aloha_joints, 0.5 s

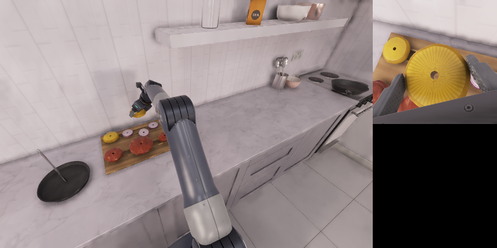R joints 5 57 41 29 53 131, 795 25 199, 54 35 -77, 54 -84 0, 88. Torso joints 579. Base. Camera 18 114 701, 69 -36 -63, -46 -89 0
[0.086, 0.987, 0.714, 0.514, 0.927, 2.278, 0.80, 0.579, 0.000, 0.000, 0.000]

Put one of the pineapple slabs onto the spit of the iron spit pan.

[-0.081, 0.916, 0.697, 0.548, 1.066, 2.205, 0.79, 0.579, 0.000, 0.000, 0.000]
